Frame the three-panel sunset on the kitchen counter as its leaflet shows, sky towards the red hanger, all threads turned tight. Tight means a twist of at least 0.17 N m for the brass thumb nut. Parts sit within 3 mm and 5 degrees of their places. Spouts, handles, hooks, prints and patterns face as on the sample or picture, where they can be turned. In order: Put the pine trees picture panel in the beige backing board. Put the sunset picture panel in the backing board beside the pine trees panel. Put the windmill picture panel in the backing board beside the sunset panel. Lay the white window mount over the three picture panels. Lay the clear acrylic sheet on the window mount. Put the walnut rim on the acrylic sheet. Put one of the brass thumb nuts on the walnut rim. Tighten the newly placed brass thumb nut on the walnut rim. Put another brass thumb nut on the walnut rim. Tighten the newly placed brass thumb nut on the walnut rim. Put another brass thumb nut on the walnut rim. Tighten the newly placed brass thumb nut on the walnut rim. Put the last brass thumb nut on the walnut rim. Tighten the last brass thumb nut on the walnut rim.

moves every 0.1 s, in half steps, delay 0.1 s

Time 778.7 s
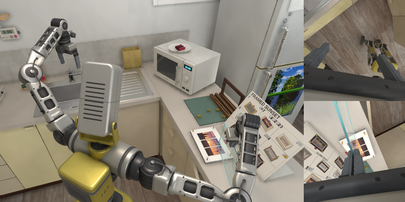C537 R585688407499595530400498502002e560669331 L381632504500600500588500452110e361611443

hold
hold
hold
hold
hold
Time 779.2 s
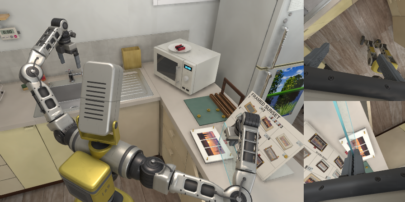C537 R585688408499596530400498501002e561669333 L381632504500600500588500452110e361611443

hold
R505496507504494498500
R510494518508488499500
R513492536514478496500
R516490552521468493500
R513490571531458491500
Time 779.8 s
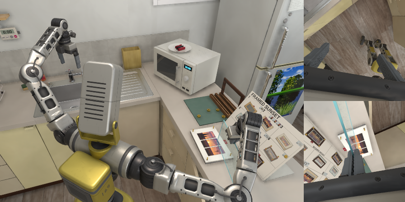C537 R587687412497594535400500492002e562670335 L381632504500600500588500452110e361611443

R507492586541450489500
R491498600546446487500
R475504604552448484500
R457510603556454483500
R442514599559462481500
